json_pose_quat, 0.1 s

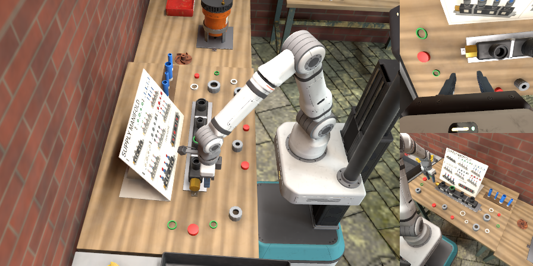R 456 208 116, 0 -1 -100, -5 -100 1, 49. Base. Camera 476 941 1276, 1 -63 -78, -100 -2 1
{"arm": {"position": [0.456, 0.208, 0.116], "rotation": [0.004, 1.000, -0.024, 0.001], "gripper": 0.049}, "base": [0.000, 0.000, 0.000]}

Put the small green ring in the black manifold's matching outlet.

{"arm": {"position": [0.445, 0.265, 0.104], "rotation": [0.002, 1.000, -0.024, -0.001]}}
